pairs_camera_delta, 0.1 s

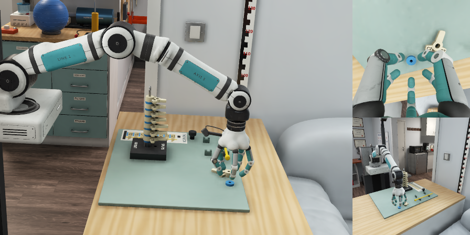R 180 173 1677, -6 93 35, 95 -6 32, 56, tips 0 -36 147, 34 -11 147, 21 29 146, -21 29 147, -34 -11 146. Base. Camera 802, 6 -94 -35

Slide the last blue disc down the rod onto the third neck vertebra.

position x=+0 y=+0 z=+0 rotation rx=-0.1 ry=+0.1 rz=-0.2 grip=+3 thumb thumb_x=+0 thumb_y=-1 thumb_z=+0 index index_x=+1 index_y=-1 index_z=+0 middle middle_x=+1 middle_y=+1 middle_z=+0 ring ring_x=-1 ring_y=+1 ring_z=+0 little little_x=-1 little_y=+0 little_z=+0 | base forward=+0 left=+0 turn_left=+0.0
